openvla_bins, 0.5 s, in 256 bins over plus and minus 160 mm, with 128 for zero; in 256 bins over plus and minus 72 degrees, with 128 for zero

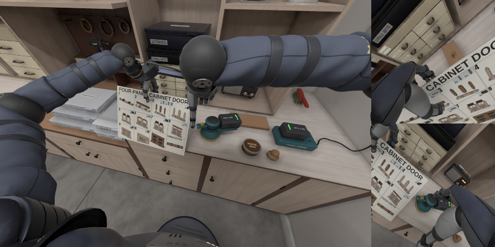R 33 -40 412, 0 68 73, 21 -72 67, 96, tips 15 -12 123, 21 106 124, 4 106 125, -13 107 122, -28 104 102. L -169 -132 614, -4 78 63, -30 59 -75, 51, tips 15 -14 124, 24 -80 125, 6 -80 125, -10 -40 66, -22 -39 59. Base. Head 12 47. Camera 618, 0 -68 -73

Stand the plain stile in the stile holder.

128 128 128 128 128 128 255 128 128 128 128 128 128 128 128 128 128 128 128 128 128 128 132 99 114 128 128 128 137 128 128 128 128 128 128 128 128 128 128 128 128 128 128 129 128 128 128 128 128
